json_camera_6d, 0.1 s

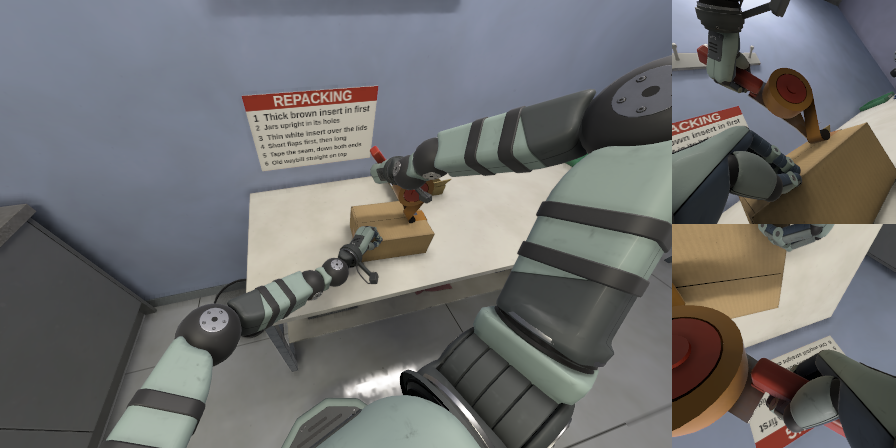R 158 -164 650, 43 -50 75, -79 19 58, 0, tips 14 33 102, 17 42 103, 4 26 89, -7 21 80. L 132 49 693, 62 13 77, -16 99 -3, 0, tips 12 -33 104, 17 -40 105, 3 -44 105, -11 -49 102. Base. Head -30 46. Camera 648, 0 -69 -72
{"right": {"position": [0.158, -0.164, 0.650], "rotation": [0.439, 0.842, 0.313, -0.789, 0.195, 0.583], "gripper": 0.000, "thumb": [0.014, 0.033, 0.102], "index": [0.017, 0.042, 0.103], "middle": [0.004, 0.026, 0.089], "ring": [-0.007, 0.021, 0.080]}, "left": {"position": [0.132, 0.049, 0.693], "rotation": [0.764, 0.106, -0.636, -0.163, 0.986, -0.032], "gripper": 0.000, "thumb": [0.012, -0.033, 0.104], "index": [0.017, -0.040, 0.105], "middle": [0.003, -0.044, 0.105], "ring": [-0.011, -0.049, 0.102]}, "base": [0.000, 0.000, 0.000], "head": [-0.517, 0.802]}

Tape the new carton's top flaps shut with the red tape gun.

{"right": {"position": [0.137, -0.162, 0.653], "rotation": [0.434, 0.844, 0.314, -0.794, 0.194, 0.576], "gripper": 0.000, "thumb": [0.015, 0.051, 0.094], "index": [0.017, 0.032, 0.098], "middle": [0.004, 0.022, 0.084], "ring": [-0.007, 0.017, 0.076]}, "left": {"position": [0.132, 0.053, 0.698], "rotation": [0.765, 0.102, -0.636, -0.167, 0.985, -0.043], "gripper": 0.000, "thumb": [0.014, -0.040, 0.102], "index": [0.017, -0.036, 0.103], "middle": [0.003, -0.040, 0.105], "ring": [-0.011, -0.049, 0.102]}, "base": [0.000, 0.000, 0.000], "head": [-0.516, 0.802]}
